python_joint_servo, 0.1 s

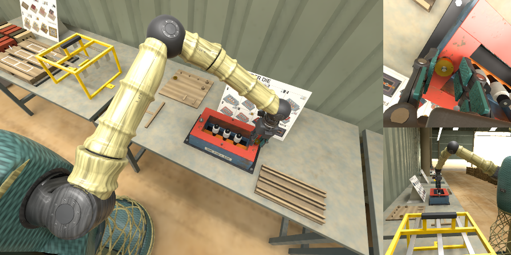R joints 119 9 -65 98 61 -61 84, 536 -759 130, -1 1 -100, -7 100 1, 38. Torso joints 650. Base. Camera 28 -498 863, 57 8 -82, 21 -98 5
arm.servo_j([2.080, 0.149, -1.142, 1.710, 1.063, -1.061, 1.460])
arm.gripper.move(0.038)
torso.move(0.650)
base.move(0.000, 0.000, 0.000)

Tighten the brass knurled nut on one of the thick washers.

arm.servo_j([2.141, 0.178, -1.089, 1.709, 0.981, -0.998, 1.046])
